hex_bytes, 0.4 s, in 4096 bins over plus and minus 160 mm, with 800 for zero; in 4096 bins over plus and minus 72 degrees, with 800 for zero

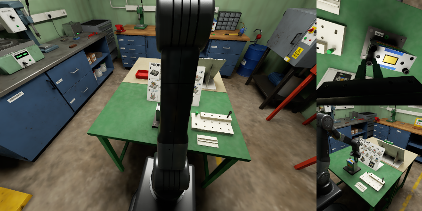R 113 530 543, 0 100 1, -98 0 -19, 16. Base. Camera 1538, 0 70 71, 100 0 0

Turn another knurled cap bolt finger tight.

7F38098007FF800803B8C800800800
